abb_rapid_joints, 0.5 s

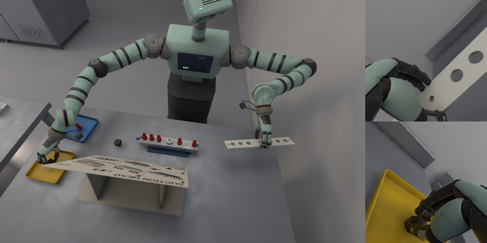R joints 71 69 -63 53 61 -38 59, 718 -552 890, 31 -15 -94, 85 -41 34, 13, tips 14 25 104, 21 51 106, 5 51 105. L joints 72 93 -54 129 64 -81 104, 548 317 1000, 36 8 -93, -91 -19 -37, 42, tips 12 -12 104, 20 -67 105, 5 -67 105. Torso joints 179. Base. Camera 936 2 1611, -58 -3 -81, -12 99 6
T_ROB_R: MoveAbsJ [71.4,69.0,-63.0,52.9,61.1,-38.4,58.9], vmax, fine, tool0;
T_ROB_R: g_MoveTo 13.2;
T_ROB_R: Set_thumb [13.6,25.2,104.1];
T_ROB_R: Set_index [20.9,50.9,105.9];
T_ROB_R: Set_middle [5.0,51.1,105.4];
T_ROB_L: MoveAbsJ [71.7,93.0,-54.1,129.0,63.6,-80.8,104.2], vmax, fine, tool0;
T_ROB_L: g_MoveTo 41.9;
T_ROB_L: Set_thumb [12.4,-12.2,104.5];
T_ROB_L: Set_index [19.6,-66.7,105.4];
T_ROB_L: Set_middle [5.0,-66.8,105.0];
Set_torso [179.3];
Set_base [0.0,0.0,0.0];

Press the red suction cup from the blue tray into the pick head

T_ROB_R: MoveAbsJ [71.4,69.1,-63.0,53.0,61.0,-38.4,59.0], vmax, fine, tool0;
T_ROB_R: g_MoveTo 42.7;
T_ROB_R: Set_thumb [12.5,11.1,104.1];
T_ROB_R: Set_index [19.7,66.9,105.0];
T_ROB_R: Set_middle [4.8,66.5,105.2];
T_ROB_L: MoveAbsJ [71.8,93.0,-54.1,129.1,63.7,-80.9,104.2], vmax, fine, tool0;
T_ROB_L: g_MoveTo 27.0;
T_ROB_L: Set_thumb [14.6,-43.2,95.5];
T_ROB_L: Set_index [19.2,-51.8,103.2];
T_ROB_L: Set_middle [5.0,-52.0,100.5];
Set_base [0.0,0.1,0.0];
